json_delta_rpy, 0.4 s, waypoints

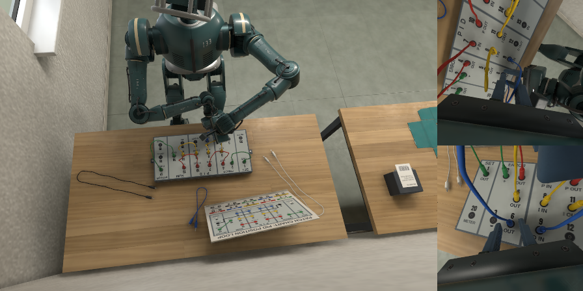R 398 95 70, 56 25 -79, 40 -91 0, 35. L 435 65 188, -21 -16 -96, -95 -18 24, 19. Base. Camera 867 -8 1243, -33 8 -94, 11 99 4

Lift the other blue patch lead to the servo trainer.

{"right": {"position": {"x": -22.3, "y": -11.1, "z": 65.9}, "rotation": {"roll": -0.8, "pitch": 1.5, "yaw": -0.9}, "grip": 0.35}, "left": {"position": {"x": 9.9, "y": 25.7, "z": 50.5}, "rotation": {"roll": 1.1, "pitch": -3.4, "yaw": 6.8}, "grip": 0.13}, "base": {"forward": 0.1, "left": -0.1, "turn_left": 0.0}}
